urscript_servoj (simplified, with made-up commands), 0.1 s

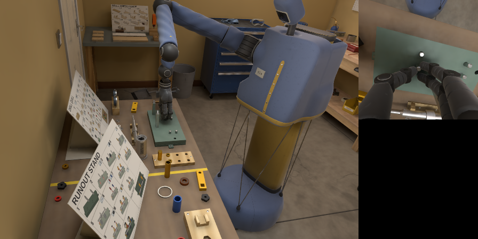R joints 118 46 -123 121 -67 11 85, 654 -252 59, 0 5 -100, 23 97 5, 2, tips 0 -14 176, 15 13 178, -15 8 177. Torso joints 599. Base. Camera 1386 780 845, -53 -65 -53, -80 59 8
servoj([2.0553, 0.8019, -2.1500, 2.1111, -1.1723, 0.1849, 1.4808])
rq_move(252)
set_thumb([0.000, -0.014, 0.176])
set_index([0.015, 0.013, 0.178])
set_middle([-0.015, 0.008, 0.177])
set_torso([0.599])
set_base([0.000, 0.000, 0.0000])

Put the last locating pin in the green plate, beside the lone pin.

servoj([2.0478, 0.8016, -2.1504, 2.1119, -1.1684, 0.1770, 1.4818])
rq_move(255)
set_thumb([0.000, -0.010, 0.175])
set_index([0.015, 0.007, 0.176])
set_base([0.000, 0.000, 0.0004])
